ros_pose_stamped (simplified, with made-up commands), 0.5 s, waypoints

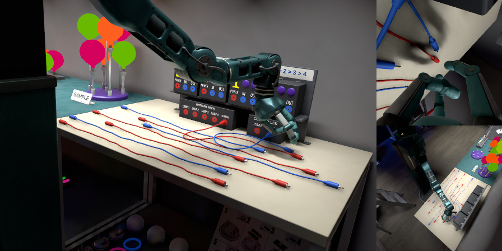R 599 -314 55, 11 -66 -74, 12 -73 67, 32, tips 0 30 106, 19 11 153, -19 11 153. Base. Camera -373 -567 367, 80 52 -29, 56 -82 8
pose: {position: {x: 0.5989, y: -0.3139, z: 0.0551}, orientation: {x: 0.930, y: 0.077, z: 0.029, w: 0.359}}
gripper: {position: 0.0319}
thumb: {thumb_x: 0.0000, thumb_y: 0.0297, thumb_z: 0.1064}
index: {index_x: 0.0186, index_y: 0.0107, index_z: 0.1527}
middle: {middle_x: -0.0188, middle_y: 0.0108, middle_z: 0.1525}
base: {forward: 0.0000, left: 0.0000, turn_left: 0.000}

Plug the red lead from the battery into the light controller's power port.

pose: {position: {x: 0.5975, y: -0.3290, z: 0.0373}, orientation: {x: 0.929, y: 0.080, z: 0.032, w: 0.359}}
gripper: {position: 0.0317}
thumb: {thumb_x: 0.0000, thumb_y: 0.0294, thumb_z: 0.1061}
index: {index_x: 0.0189, index_y: 0.0103, index_z: 0.1526}
middle: {middle_x: -0.0184, middle_y: 0.0112, middle_z: 0.1526}
